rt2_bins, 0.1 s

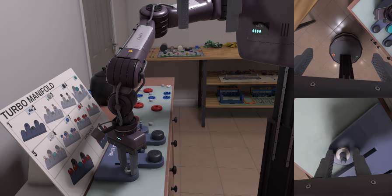R 589 -114 36, 0 0 -100, 25 -97 0, 34. L 505 87 436, 0 0 -100, 0 -100 0, 110. Camera 861 425 475, -51 -79 -35, -83 56 -5

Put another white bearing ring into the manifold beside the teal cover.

0 128 128 134 128 128 128 162 128 128 128 128 128 128 0
